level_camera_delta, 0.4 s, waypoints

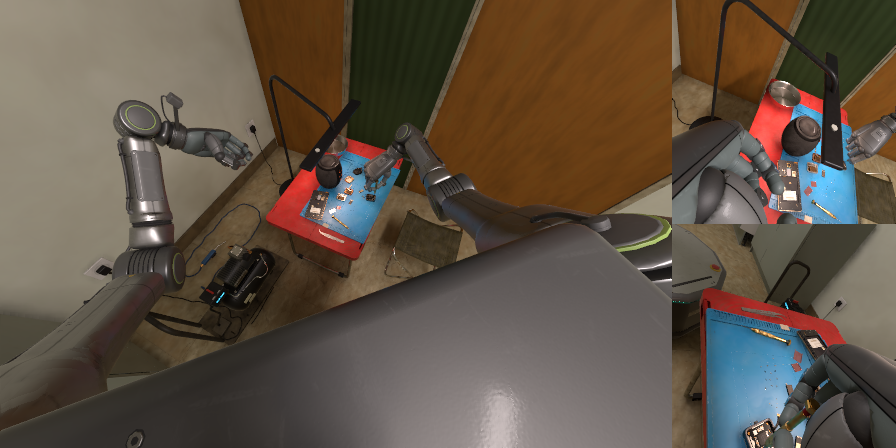R 166 742 625, 0 100 1, -91 0 -42, 0, tips 21 43 128, 22 65 130, 8 54 74, -12 52 66, -26 50 60. L -252 464 486, 74 59 -31, -7 -38 -92, 10, tips 21 -36 128, 21 -76 130, 7 -52 88, -12 -48 79, -25 -47 71. Camera 804, 0 85 52, 100 0 0

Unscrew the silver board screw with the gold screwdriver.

R500485500500530500501t500505498i501495497m500499501r501500500l501500500 L499500499500499500501t500500500i500500500m500500499r500499499l500500500
